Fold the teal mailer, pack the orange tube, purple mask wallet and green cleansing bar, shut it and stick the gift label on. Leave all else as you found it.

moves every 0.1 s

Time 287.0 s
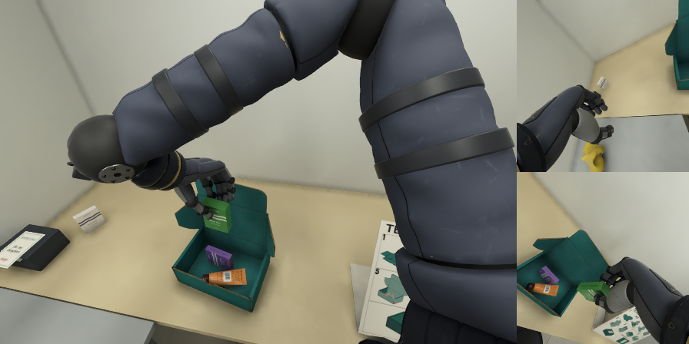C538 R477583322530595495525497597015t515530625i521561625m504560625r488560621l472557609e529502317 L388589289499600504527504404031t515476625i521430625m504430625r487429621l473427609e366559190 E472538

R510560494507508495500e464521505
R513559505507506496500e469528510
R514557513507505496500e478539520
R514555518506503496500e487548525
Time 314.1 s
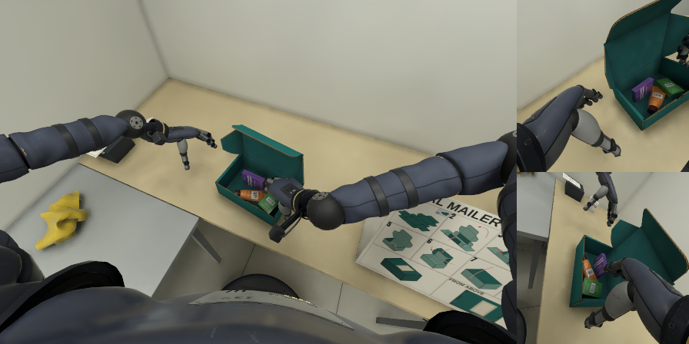C558 R513645312496600507446491584096t515489623i521604625m504606625r488604622l473600604e603568295 L452645355527594480433504426096t515511623i521395624m504395626r488396622l473401605e378571289 E507558

R501479483520494514500 L503470517508515486500
R510479486521494515500 L507472516508514486500
R521478490521493515500e543507449 L509475516508514487500
R531477495520493514500e545495441 L510478515509514488500
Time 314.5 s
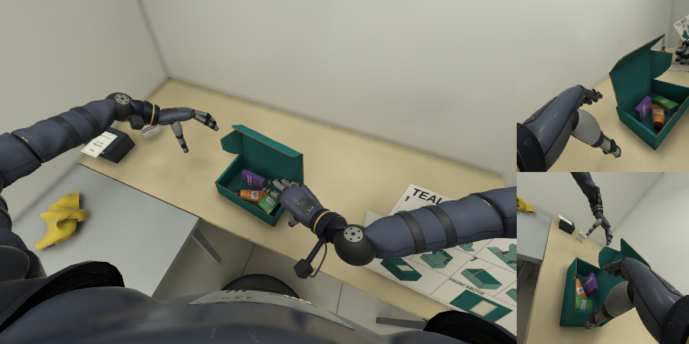C558 R513635306474590535444457571096t515488623i521604625m504606625r487607622l472602604e618575278 L453632363543589484422527444096t515512623i521395624m504394626r487393622l472396602e381576291 E507558

R538477502518494514500e543488434 L512482513509514489500
R543478508515495512500e536487429 L513485511508513489500
R546481517511496509500e525483442 L515487511509514489500
R543485528507498507500 L517488510510515489500
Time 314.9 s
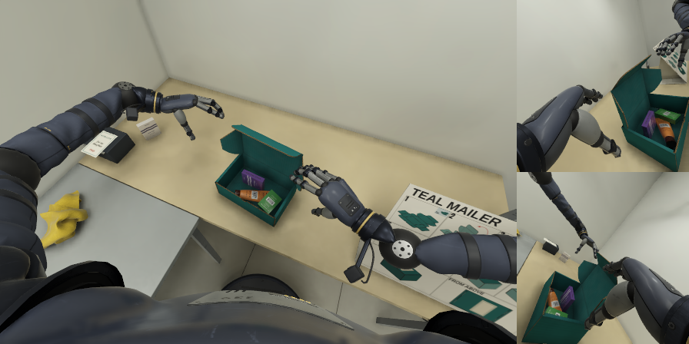C558 R532622311454571554451429551096t515488623i521604625m504606625r487607622l472602604e633568251 L460623369556582485419549469096t515512623i521395624m504394626r487393622l472396602e390581299 E507558

R527489540 L518490509510515490500e530513520
R511492546499501502500 L517493507509515490500
R498496539497502501500 L517496505509515491500
R493499525497502499500 L517497503510515491500
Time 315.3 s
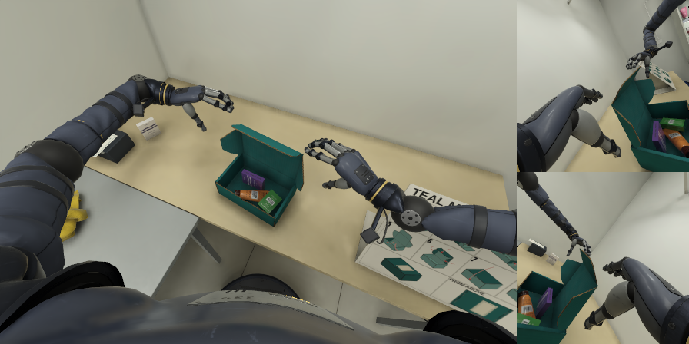C558 R538618327452568554454427551096t515488623i521604625m504606625r487607622l472602604e633566253 L468619372564575483424564495096t515512623i521395624m504394626r487393622l472396602e403585307 E507558

R495500511498502499500 L516499499509514492500e537504518
L515499497508513493500
L511500496506510495500
L507500498504507497500
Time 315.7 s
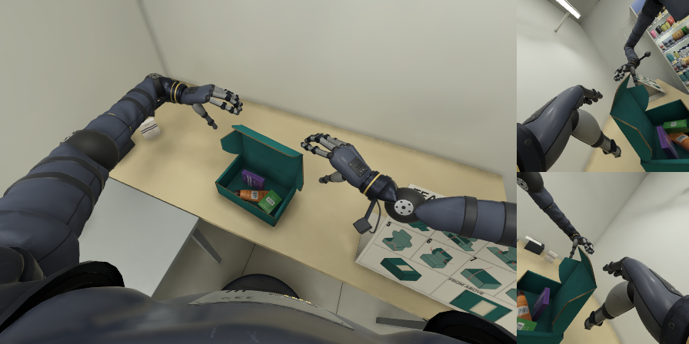C558 R537619330453570554454428553096t515488623i521604625m504606625r487607622l472602604e632566256 L474619371568570479432572517096t515512623i521395624m504394626r487393622l472396602e417586314 E507558

hold
L501501500501501500500
hold
hold
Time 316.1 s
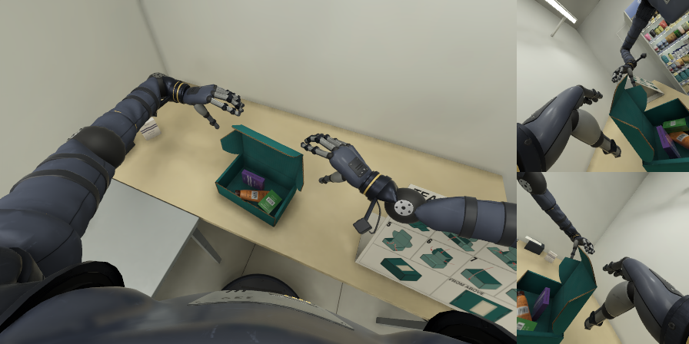C558 R537619330453570554454428553096t515488623i521604625m504606625r487607622l472602604e632566256 L475619371569570479434572521096t515512623i521395624m504394626r487393622l472396602e420585315 E507558

hold
hold
hold
hold
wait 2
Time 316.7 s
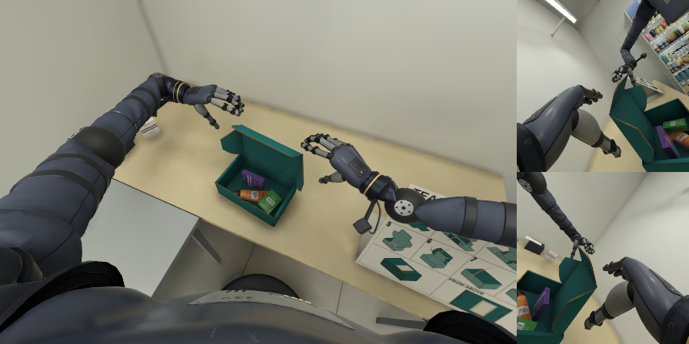C558 R537619330453570554454428553096t515488623i521604625m504606625r487607622l472602604e632566256 L475619371568570479433572521096t515512623i521395624m504394626r487393622l472396602e420585315 E507558

hold
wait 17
R493505504 L507504495
R486510508 L514509490
R481513511 L518513487
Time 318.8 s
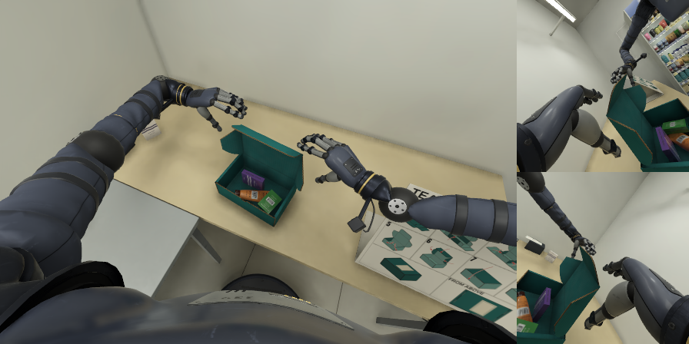C558 R534621332453570554454428553096t515488623i521604625m504606625r487607622l472602604e630569260 L478621369568570478433572521096t515512623i521395624m504394626r487393622l472396602e418588313 E507558

R480514512501500500500e486511525 L519514487500500499500
R482513510 L518513488
R484511510 L517512489
R486511509 L515511490
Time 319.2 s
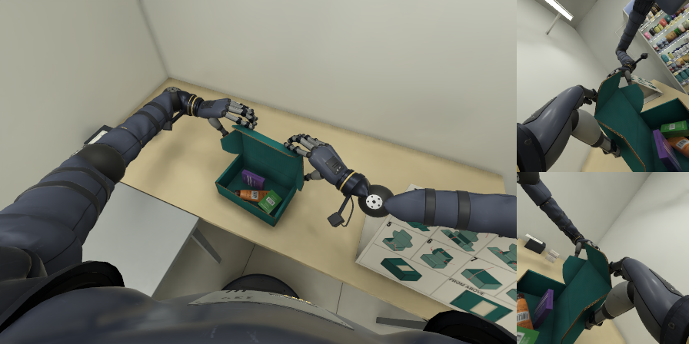C558 R526627337453569554454428552096t515487623i521604625m504606625r487607622l472602604e624573269 L486626363569569478434572521096t515512623i521395624m504394626r487393622l472396602e418593309 E507558

R487510506 L512510490
R486510499502500498500 L506510487502500498500
R484511492505500497500 L500510482505500497500
R483510484507500496500t501502501e490512507 L493510478507500495500t501498501e477510481
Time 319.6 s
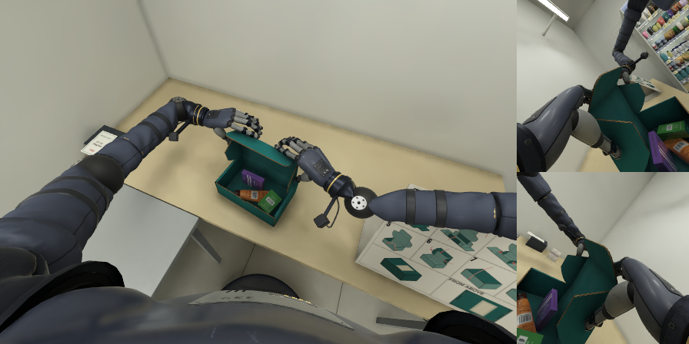C558 R520631337454569557453427550096t514486622i521606624m504606625r487607622l472602604e620578273 L488631358570569481435573523096t514514622i521394624m504394626r487393622l472396602e414598305 E507558

R484509479508500495500i500501500 L488509477508500494500e476509479
R484510478509500494500t502503501 L486510478508500494500t503497501
R485512478509500494500 L486512478508500494500
R486515478509500494500t503503501 L487515479508500494500t503496501
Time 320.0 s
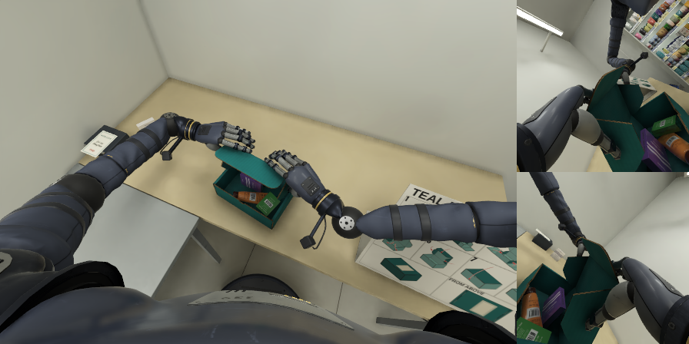C558 R514635329460564565447426541096t514487623i521608623m504606625r487607622l472602604e616584274 L483635349576564489441574532096t514514622i521393624m504394626r487393622l472396602e405602296 E507558

R487516480509500495500t503503501i500498501 L488516480508500494500t503496502
R489517483508500495500 L490517483508500495500
R491515486506500496500i501497501e489514502 L491516486507500496500
R495510492504500498500i501497501 L495510492504500497500t502497501i501502501
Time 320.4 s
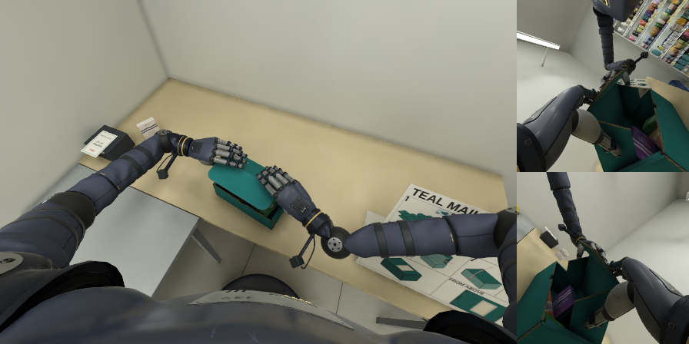C558 R510641321465559573441426532096t515488623i521607624m504606625r487607622l472602604e612592274 L479641342580559497447574541096t515512623i521393624m504394626r487393622l472396602e401606288 E507558

Rt502502501i501497501
L501500500i501502501
R500500500i500499500
hold
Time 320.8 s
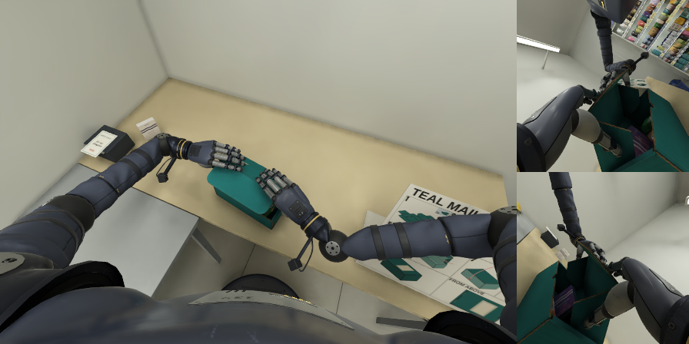C558 R509642321465558573441425531096t516488623i521604625m504606625r487607622l472602604e611592274 L478642341581558498448574542096t516512623i522395624m504394626r487393622l472396602e401606288 E507558

R499501499499500499500i500501500 L500500499500500501500
R496502493497501496500t501502500 L495501494501500504500t500498500
R492504487495503494500 L490503488503499507500
R489505482493504492500t500501500i501502499 L487505484505498510500i499500500e474488485
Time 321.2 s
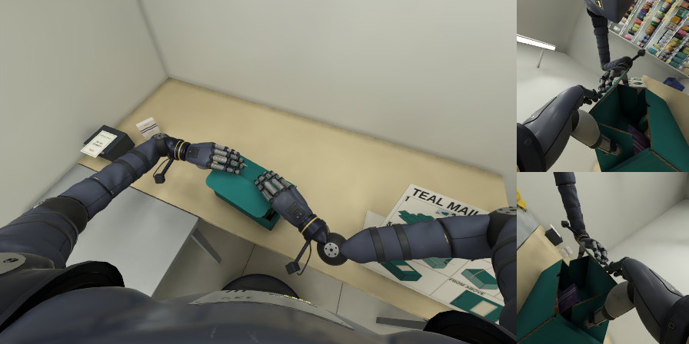C558 R508643319468562572439429534096t516489623i521605625m504606625r487607622l472602603e610593274 L477643339579562498445572543096t516511623i521395624m504394626r487393622l472396602e397605285 E507558

R488505481491504491500 L486506484505497512500t501500500
R490506484489504491500t499499500 L488506486504496513500i500499500
R493507487489504492500t499498500 L491506489503496513500t500501500
R497504492493503495500i501504499 L495504495501497508500t498502500
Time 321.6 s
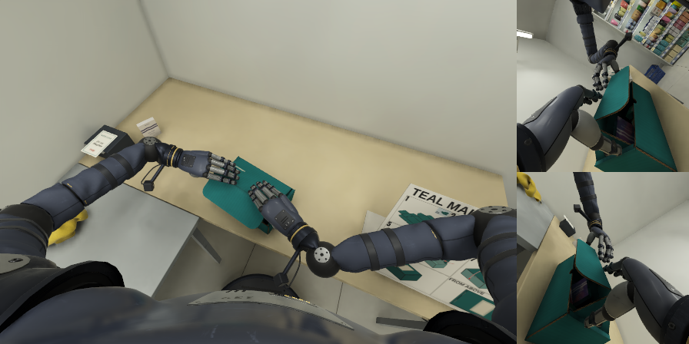C558 R505646312481574564433442547096t516489623i521603625m504606625r487607622l472602603e606596277 L471646334566575507431557544096t517511623i520395624m504394626r487393622l472396602e387599279 E507558

R500501497497501498500 L498501499
hold
Ri501503499
R499500499499500500500i501502499 L499500499500500501500
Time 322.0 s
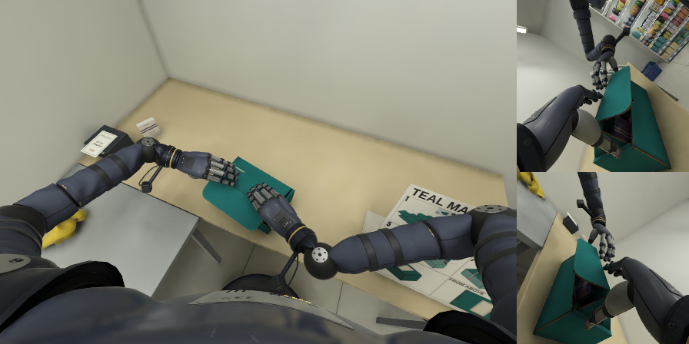C558 R504647310484578561432447551096t515488623i521606624m504606625r487607622l472602603e605596277 L470647333563578508427554543096t515513623i521395624m504394626r487393622l472396602e386598278 E507558

R495502495496502499500 L496502495500500505500i500498499
R491503490492504498500i501500500e488505508 L492504491499500510500
R489504486488505497500 L490505488498499513500
R489505485487505497500i500498501 L489505488498499514500i501498499
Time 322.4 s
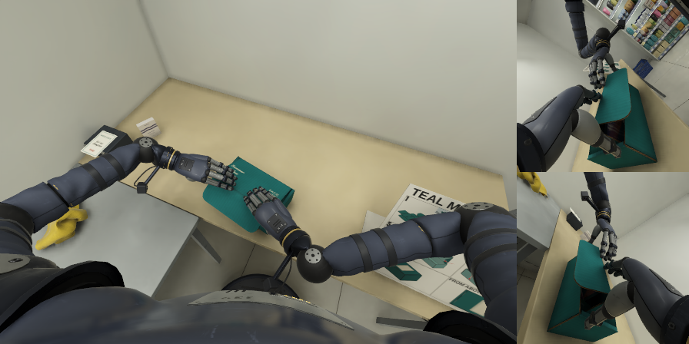C558 R501648306489585552434454560096t515488623i522608623m504606625r487607622l472602603e601598279 L467648329552585507421545541096t515513623i520395624m504394626r487393622l472396602e382594278 E507558

R493506490485503498500i499498501 L494506493496499515500
R498506497484502500500 L499506499494499515500
R504506502484501502500e505487508 L502506505493499514500i500497499m500501500
R508506504484500502500m501499500 L501506509493500514500i500497499
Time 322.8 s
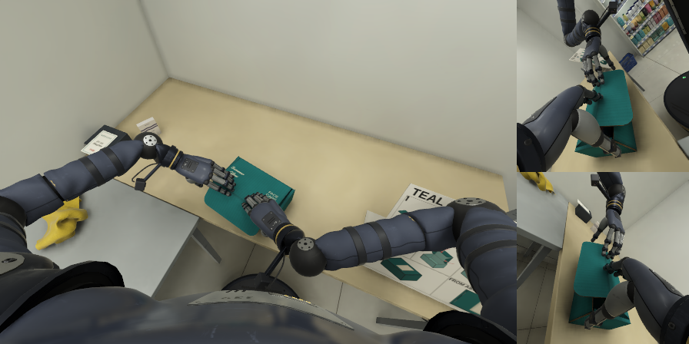C558 R500651303491594532436470571096t515488623i521606624m504607625r487607622l472603603e599597282 L465651328533595501412530537096t515512623i521397625m504393626r487393622l472396602e382591281 E507558

R512506505485500502500 L500506513493500513500e514497523
R515505505487499502500 L500505515494500510500i499498499
R511503504 L500503510496501506500
R505501502498500501500
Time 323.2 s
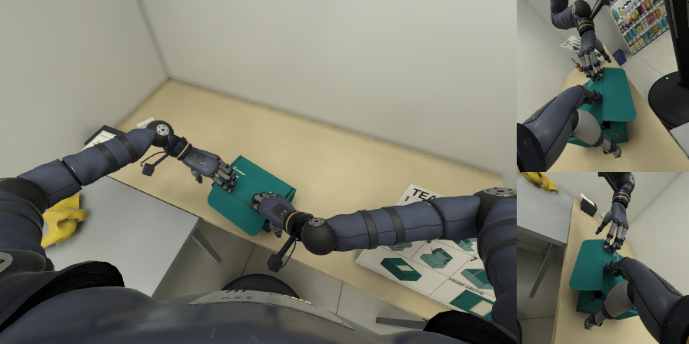C558 R505654304488598515436481574096t515488623i521607624m504606625r487607622l472603603e605590282 L464653333518598492409520536096t515512623i521395625m504394625r487393622l472396602e388591289 E507558

Ri499498500 L500500500
R499500499
R500499500i500499500 L500498500501499500500t500496501i500503500m500504499r500504500l500503502
R504491504499499499500 L500490501501497501500t500488502i500512501m500512500r500512500l500509505
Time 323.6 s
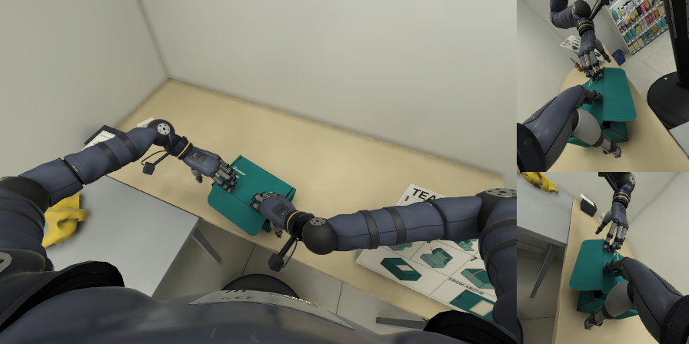C558 R505654304487598515436480574096t515488623i520605624m504606625r487607622l472603603e606590282 L464653333518598493409520536096t515512623i521397625m504395625r488394622l472396603e388591289 E507558

R508479509498499498500 L500480501501495502500t500488501m500512500r500512500
R513466513497498497500 L499466502501491503500t500487500m500513500r500512500l500509504
R517459518496497496500e513451514 L500456502501488504500t500490500i501508499m500512500r500512500l501509503
R518464528495496495500e510444515 L501455501501486505500i500505500m500506500r500506500l500508502
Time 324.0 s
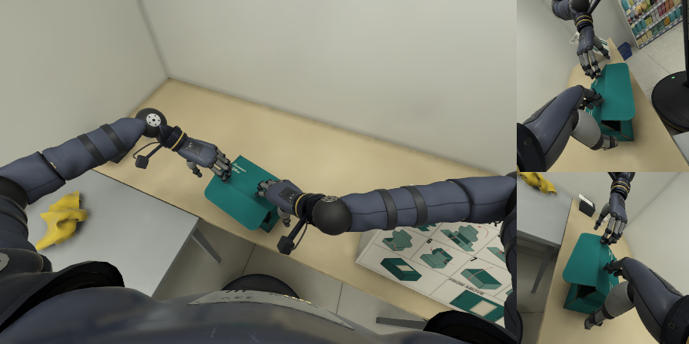C558 R509643308490599511434485573096t515488623i521605624m504606625r487607622l472603603e610576286 L464642334515599496405516527075t515498624i521408626m504409625r488408622l472406608e382584288 E507558

R517476538494495495500e503447514 L504461500500485505500t500493500i500504500r500506500l500506501
R515491547494494495500 L508475499499484505500t501486499i500507500m500503500r500504500l500503500
R512504551494494495500i500501500 L512489496499483504500t500497500i500504500m500504500
R510511552495494495500 L513496495498483503500i500499500m500501500
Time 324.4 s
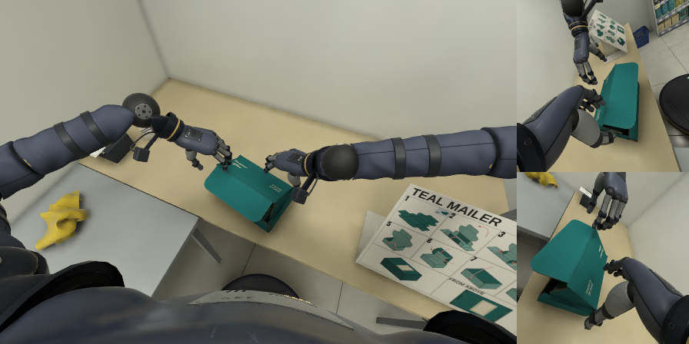C558 R517636328498600502427498568096t515488623i521606624m504606625r487607622l472603603e608556293 L467628333507600499400507501054t516485624i521417626m504415625r488416622l473414609e379578287 E507558

R509515549496495495500 L514498494498483503500i500501500m500502500
R505522538497497496500e472489520 L514499494498483504500i500501500m500501500
R500530526e475505516 L514499494499483504500e502499504
R497536516499499499500e481520510 L514499494499482503500
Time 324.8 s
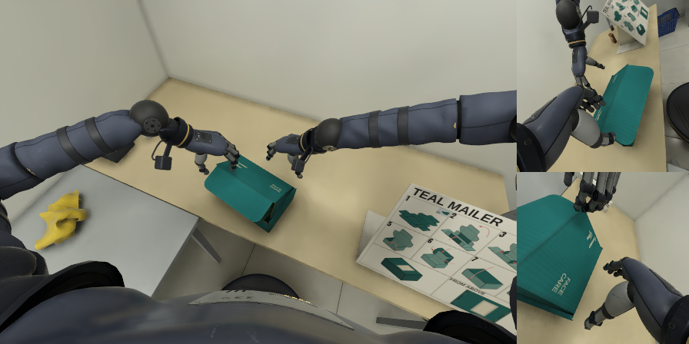C558 R520645345504600497423505564096t515488623i521606624m504606625r487607622l472603603e597551301 L473627331502600498403502476057t515489625i521417626m504417625r488417622l473414609e380578288 E507558

R496538510e482526508 L515499493499482503500
R496535507e484525506 L515499493498482504500
R496527506e487520504 L514499494498483504500
R497514504e494512501 L514498495498483503500
